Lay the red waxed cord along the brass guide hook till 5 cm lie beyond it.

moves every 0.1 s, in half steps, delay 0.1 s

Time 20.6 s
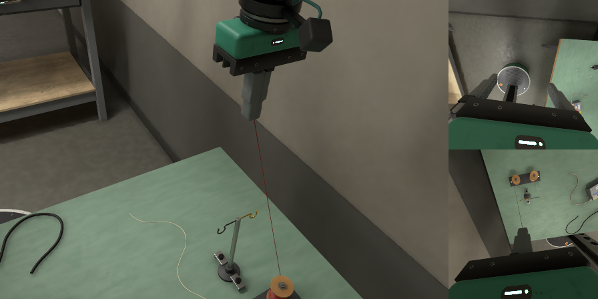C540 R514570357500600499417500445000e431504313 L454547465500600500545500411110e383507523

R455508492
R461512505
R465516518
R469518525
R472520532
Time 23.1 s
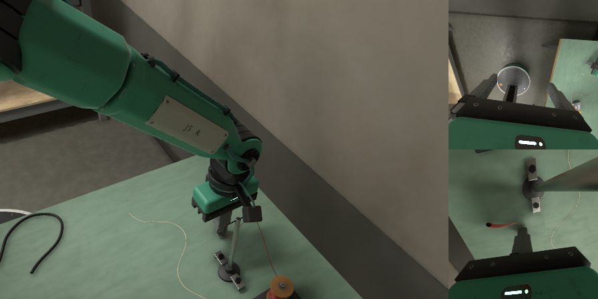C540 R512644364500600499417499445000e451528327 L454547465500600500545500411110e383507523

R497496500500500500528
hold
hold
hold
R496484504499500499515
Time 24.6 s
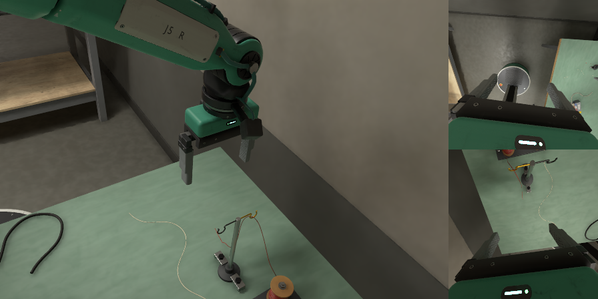C540 R508609371500600499417500444110e441510322 L454547465500600500545500411110e383507523

hold
hold
hold
hold
hold
hold
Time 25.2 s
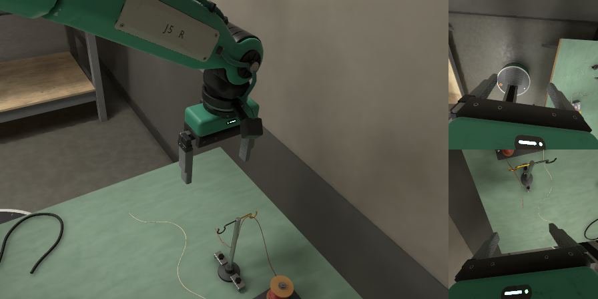C540 R508609371500600499417500444110e441510322 L454547465500600500545500411110e383507523

hold
hold
hold
hold
hold
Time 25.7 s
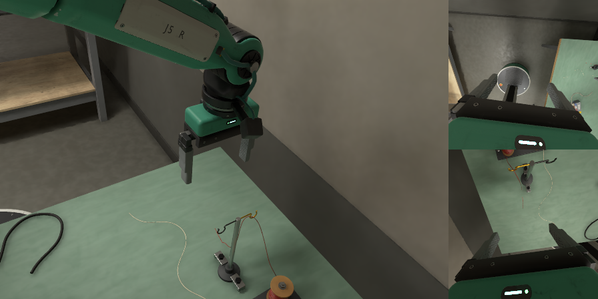C540 R508609371500600499417500444110e441510322 L454547465500600500545500411110e383507523

done
